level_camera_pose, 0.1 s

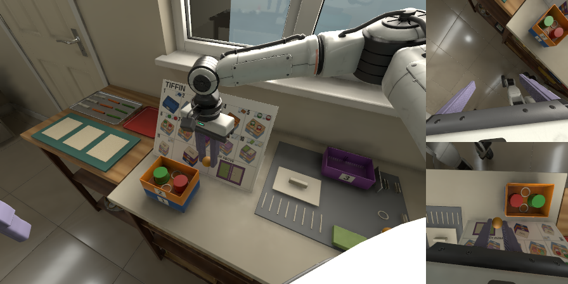R -15 430 370, 0 100 0, -84 0 54, 30. L -348 289 83, 0 100 0, 91 0 41, 128. Base. Head -24 44. Camera 584, 0 70 72, 100 0 0
R496608343500600500416500554030 L413572271500600500591500541128 B500500500 E500500

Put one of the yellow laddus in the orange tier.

R484609345500600500412500548029 E501500
